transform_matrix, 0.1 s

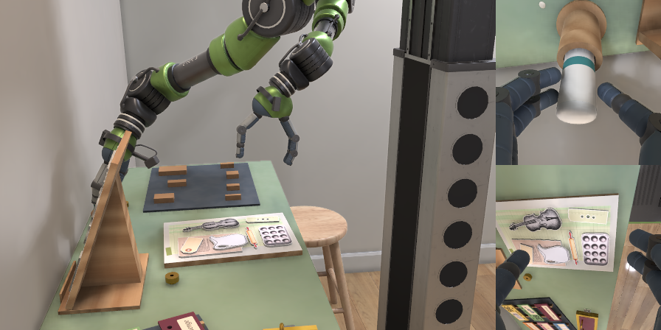R 245 -87 163, 20 16 -97, -98 2 -20, 95, tips 0 -57 146, 12 55 147, -12 55 147. L 603 -47 117, 41 -15 -90, 33 94 0, 35, tips 0 27 146, 12 -24 147, -12 -26 147. Base. Camera 447 1049 540, -13 -93 -33, -99 15 -2
right matrix: 0.018 -0.980 0.199 0.245 -0.986 0.015 0.164 -0.087 -0.164 -0.200 -0.966 0.163; gripper: 0.095; thumb: 0.000 -0.057 0.146; index: 0.012 0.055 0.147; middle: -0.012 0.055 0.147
left matrix: -0.849 0.331 0.412 0.603 0.296 0.944 -0.146 -0.047 -0.437 -0.002 -0.899 0.117; gripper: 0.035; thumb: 0.000 0.027 0.146; index: 0.012 -0.024 0.147; middle: -0.012 -0.026 0.147
base: 0.000 0.000 0.000

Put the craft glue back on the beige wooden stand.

right thumb: 0.000 -0.056 0.146; index: 0.012 0.055 0.146
left matrix: -0.849 0.331 0.412 0.602 0.297 0.944 -0.146 -0.047 -0.437 -0.002 -0.899 0.117; gripper: 0.053; thumb: 0.000 0.035 0.146; index: 0.012 -0.034 0.147; middle: -0.012 -0.035 0.147
